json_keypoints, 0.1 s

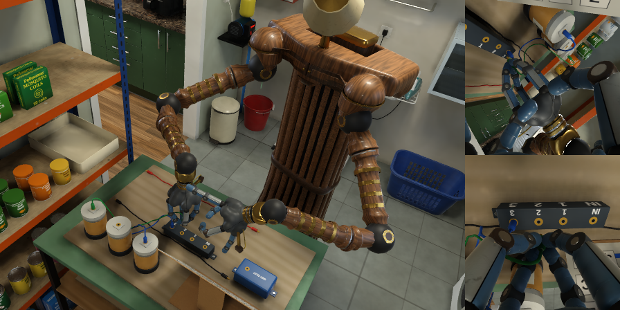R 678 -46 138, 7 7 -100, 52 85 10, 7, tips 0 -15 178, 12 0 179, 1 12 178, -14 0 181. L 693 87 270, 38 -74 -56, 91 41 7, 29, tips 0 24 163, 146 0 157, 0 -24 163, -146 0 158. Base. Camera 1339 731 1364, -58 -50 -65, -71 69 11
{"right": {"points": [670.1, -54.2, 257.4, 671.1, -57.4, 136.6, 685.3, -34.1, 139.2], "thumb": [0.0, -15.5, 178.3], "index": [12.5, -0.3, 179.2], "middle": [0.7, 11.5, 178.2], "ring": [-14.0, -0.4, 180.8]}, "left": {"points": [647.8, 175.1, 336.9, 714.9, 96.6, 271.1, 670.8, 76.6, 267.9], "thumb": [0.0, 23.9, 162.5], "index": [145.7, -0.1, 157.3], "middle": [0.3, -24.3, 162.8], "ring": [-146.1, 0.1, 157.5]}, "base": [0.0, 0.0, 0.000]}

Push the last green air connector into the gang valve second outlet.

{"right": {"points": [671.5, -56.0, 257.6, 674.4, -56.1, 137.2, 684.7, -39.1, 139.1], "thumb": [0.0, 4.6, 165.3], "index": [-13.8, -5.3, 162.0], "middle": [1.6, -10.8, 163.0], "ring": [19.1, -1.5, 156.8]}, "left": {"points": [647.8, 174.9, 336.9, 714.9, 96.4, 271.2, 670.8, 76.4, 267.9], "thumb": [0.0, 23.8, 162.5], "index": [145.3, -0.1, 157.3], "middle": [0.3, -24.4, 163.3], "ring": [-146.1, 0.1, 157.6]}, "base": [0.0, -0.1, 0.000]}
